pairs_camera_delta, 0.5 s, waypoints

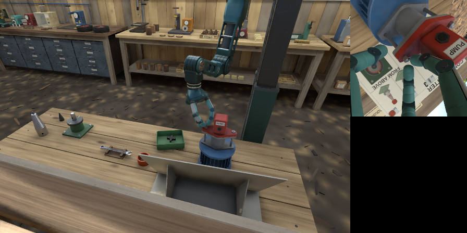R 124 27 810, 30 95 -12, 30 -21 -93, 30, tips 0 -46 153, 11 6 152, -10 6 152. Base. Camera 692, -1 -83 -56

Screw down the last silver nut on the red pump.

position x=-3 y=+2 z=-3 rotation rx=-0.4 ry=-29.6 rz=-20.2 grip=+3 thumb thumb_x=+0 thumb_y=+1 thumb_z=+0 index index_x=+2 index_y=+1 index_z=+1 middle middle_x=-2 middle_y=+1 middle_z=+1 | base forward=+0 left=+0 turn_left=+0.0
